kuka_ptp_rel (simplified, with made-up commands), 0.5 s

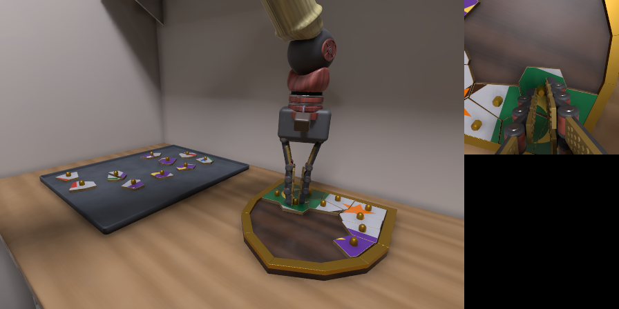R joints 35 47 28 62 0 42 -43, 604 -407 40, 0 0 -100, -13 99 0, 11. Torso joints 339. Base. Camera 127 -460 265, 88 37 -29, 39 -92 1

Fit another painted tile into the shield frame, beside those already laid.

PTP_REL {A1 -0.12, A2 0.66, A3 -0.18, A4 -0.59, A5 -0.02, A6 0.17, A7 0.16}
GRIP(0.0)
